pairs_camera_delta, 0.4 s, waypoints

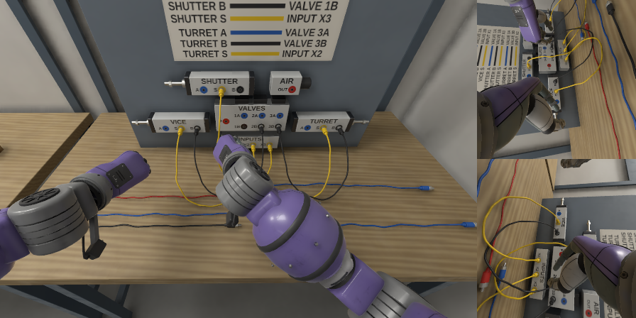R 13 -10 549, 46 -5 88, -76 -53 37, 10, tips 15 29 124, 16 64 126, 6 43 74, -10 41 66. L -254 28 505, -46 -5 89, -76 53 -37, 9, tips 15 -29 124, 15 -64 125, 6 -43 73, -10 -40 66. Base. Head 0 45. Camera 527, 0 -71 -70

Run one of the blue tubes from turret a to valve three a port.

R: position x=+35 y=+52 z=-25 rotation rx=-2.7 ry=+19.4 rz=+15.9 grip=-1 thumb thumb_x=+0 thumb_y=+1 thumb_z=+0 index index_x=+0 index_y=+0 index_z=+0 middle middle_x=+0 middle_y=+0 middle_z=+0 ring ring_x=+0 ring_y=+0 ring_z=+0 | L: position x=-124 y=+34 z=+7 rotation rx=-2.6 ry=-19.3 rz=-15.7 grip=+1 thumb thumb_x=+0 thumb_y=-1 thumb_z=+0 index index_x=+0 index_y=+0 index_z=+0 middle middle_x=+0 middle_y=-1 middle_z=+1 ring ring_x=+0 ring_y=+0 ring_z=-1 | base forward=+0 left=+0 turn_left=+0.0
